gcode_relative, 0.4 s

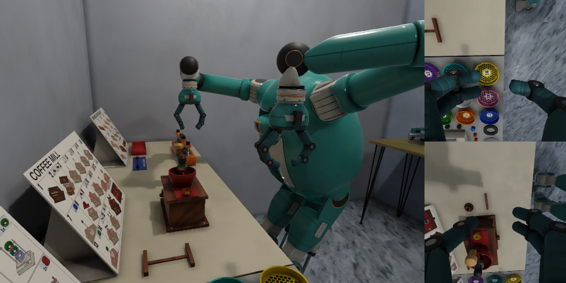R 435 -117 262, -1 2 -100, -100 3 1, 48, tips 0 -33 146, 12 32 146, -12 32 146. L 316 390 252, 1 0 -100, -100 7 -1, 35, tips 0 27 130, 12 -25 131, -12 -25 131. Base. Camera 632 866 442, -28 -93 -24, -96 28 2

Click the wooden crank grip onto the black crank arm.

T1 G91 G1 X-47.5 Y-85.4 Z-4.9 A-0.5 B-1.1 C0.0 S47.8
T2 G91 G1 X0.0 Y0.0 Z0.0 A0.0 B0.0 C0.0 S35.3
